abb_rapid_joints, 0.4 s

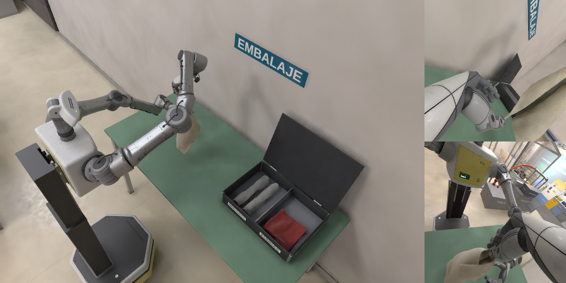R joints 105 39 -66 61 135 -105 -76, 652 -72 508, 6 -6 -100, -70 71 -9, 0, tips 17 41 135, 26 53 136, 6 53 136, -11 51 132. L joints 66 29 -106 37 31 67 136, 735 50 190, -50 -86 -14, -87 50 0, 40, tips 14 -23 134, 25 -79 136, 7 -79 135, -12 -79 131. Torso joints 793. Base. Camera -143 -1110 1603, 47 47 -75, 72 -69 2
T_ROB_R: MoveAbsJ [104.6,38.6,-66.3,61.4,134.9,-104.6,-76.4], vmax, fine, tool0;
T_ROB_R: g_MoveTo 0.0;
T_ROB_R: Set_thumb [16.8,40.9,135.4];
T_ROB_R: Set_index [25.6,53.4,135.5];
T_ROB_R: Set_middle [5.8,53.4,135.9];
T_ROB_R: Set_ring [-11.4,51.1,131.8];
T_ROB_L: MoveAbsJ [65.6,28.9,-106.0,36.9,31.4,67.2,135.9], vmax, fine, tool0;
T_ROB_L: g_MoveTo 39.6;
T_ROB_L: Set_thumb [14.0,-22.9,134.3];
T_ROB_L: Set_index [25.2,-78.7,135.7];
T_ROB_L: Set_middle [6.7,-78.7,135.2];
T_ROB_L: Set_ring [-11.6,-79.1,131.2];
Set_torso [793.1];
Set_base [0.0,0.0,0.0];

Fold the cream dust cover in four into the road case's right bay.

T_ROB_R: MoveAbsJ [104.6,38.6,-66.3,61.3,134.9,-104.7,-76.4], vmax, fine, tool0;
T_ROB_R: Set_thumb [20.5,73.3,120.7];
T_ROB_R: Set_index [20.6,35.9,127.6];
T_ROB_R: Set_middle [5.5,42.8,130.5];
T_ROB_L: MoveAbsJ [65.5,29.2,-105.8,37.5,31.2,66.7,135.7], vmax, fine, tool0;
T_ROB_L: g_MoveTo 39.7;
T_ROB_L: Set_thumb [13.9,-23.3,134.5];
T_ROB_L: Set_middle [6.8,-79.0,134.9];
T_ROB_L: Set_ring [-11.6,-79.0,131.2];
